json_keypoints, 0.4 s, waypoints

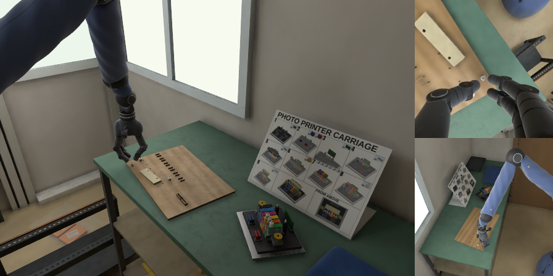R 452 -780 56, 3 3 -100, 49 87 4, 13, tips 0 -19 176, 15 17 178, -15 17 178. Base. Camera -692 -567 736, 79 -39 -47, -45 -89 -1
{"arm": {"points": [448.9, -784.5, 175.5, 444.2, -794.8, 54.8, 460.6, -766.0, 56.3], "thumb": [0.0, -18.6, 176.4], "index": [15.2, 16.9, 177.9], "middle": [-15.2, 17.3, 177.8]}, "base": [0.0, 0.0, 0.000]}

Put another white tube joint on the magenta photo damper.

{"arm": {"points": [449.8, -786.1, 151.3, 444.1, -795.7, 30.6, 460.6, -767.2, 32.1], "thumb": [0.0, -18.9, 176.5], "index": [15.2, 17.3, 178.0], "middle": [-15.2, 17.0, 177.9]}}
